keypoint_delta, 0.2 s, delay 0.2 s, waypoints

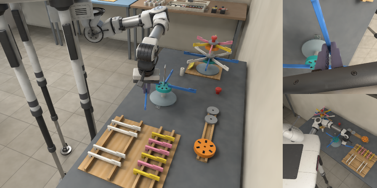R 20 585 786, 2 98 22, -100 0 6, 7. Base. Camera 1538, 0 61 79, 100 1 0

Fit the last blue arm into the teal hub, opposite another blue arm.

R558504577503500493518500502 B500500500
